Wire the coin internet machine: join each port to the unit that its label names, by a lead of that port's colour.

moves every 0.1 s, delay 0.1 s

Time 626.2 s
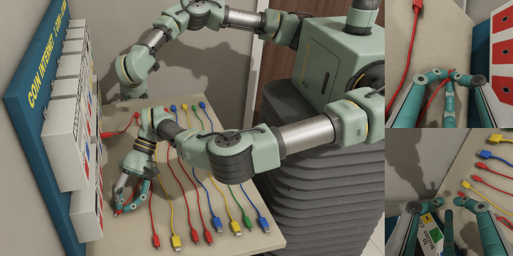C535 R446628487484571569516571431021t500481647i516509646m484509646e500560496 L451655386465571438465429439006t500510645i511496645m489496645e519599371

L512482506499507501500
L515476511499513501500
L515475513498518502500t500494497i484506491m516506491
L513478515498522502500
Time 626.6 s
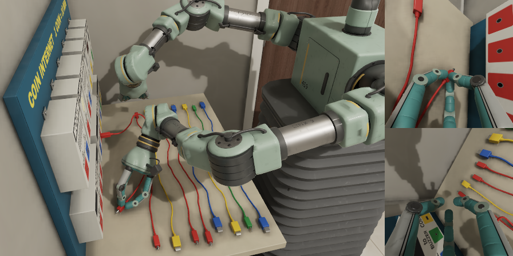C535 R446628487484571569516571431021t500481647i516509646m484509646e500560496 L453652387461570440462429441005t500507644i511496646m489496645e519598368

L510481515497524502500i483505490m516505491
L506482515497525502500
L503482514497525503500m517505491
L501481514498525503500
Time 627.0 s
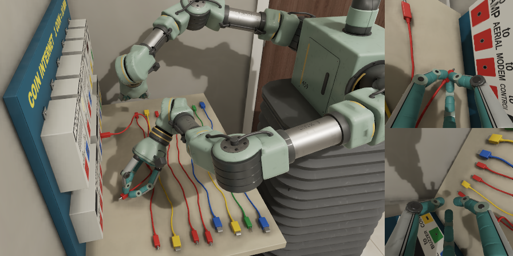C535 R446627487484571569516571431021t500481647i516509646m484509646e500560496 L455646392447568449451426453005t500507644i511496645m489496645e521595361

L499480513498525503500t500495497
L498480513499524503500
L497481512499523503500
L496483510499520503500i483505490
